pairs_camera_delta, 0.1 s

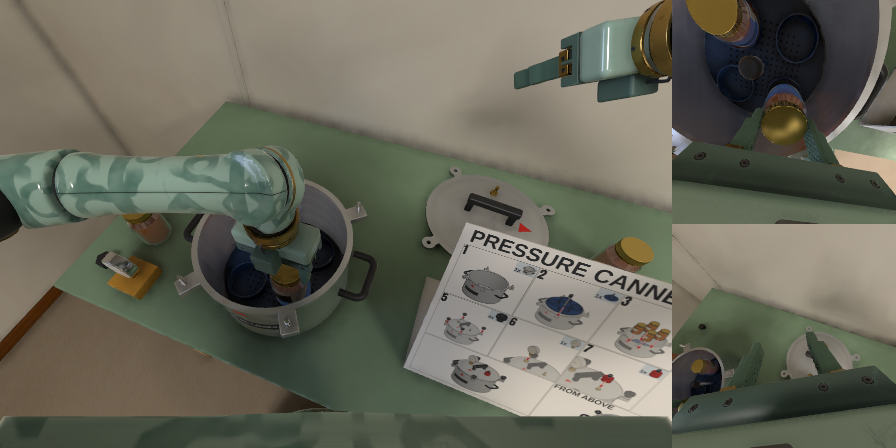R 272 -191 401, -18 -20 96, 97 -20 14, 60. L -80 75 510, 0 56 83, 94 28 -20, 55. Base. Head 0 56. Camera 618, 0 -56 -83

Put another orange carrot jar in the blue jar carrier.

R: position x=+0 y=+0 z=+0 | L: position x=+0 y=+2 z=+2 grip=-10 | base forward=+0 left=+0 turn_left=+0.0 | head pan=+0.0 tilt=+0.1
